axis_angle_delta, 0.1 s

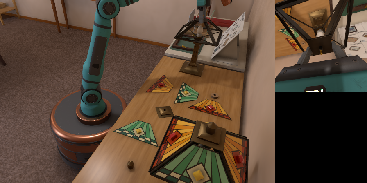R 487 600 363, 20 6 -98, -32 95 -1, 67. Base. Camera 1061 -620 809, -53 58 -62, 74 68 1

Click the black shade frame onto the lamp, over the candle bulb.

position: 0.0 0.0 -1.1; gripper: 5.7
base: 0.0 0.0 0.0
